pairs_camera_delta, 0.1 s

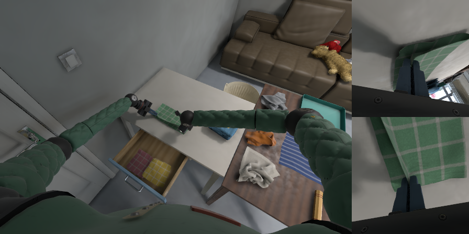R 60 82 1056, -3 36 93, 58 -76 31, 2. L -151 -24 1135, 69 41 60, 51 -86 1, 2. Base. Head 6 53. Camera 1687, 0 -59 -81

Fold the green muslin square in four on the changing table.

R: position x=+0 y=+1 z=+1 rotation rx=+0.1 ry=+0.1 rz=+0.0 grip=-2 | L: position x=-1 y=+1 z=+1 rotation rx=+0.0 ry=-0.1 rz=+0.0 grip=+3 | base forward=+0 left=+0 turn_left=+0.0
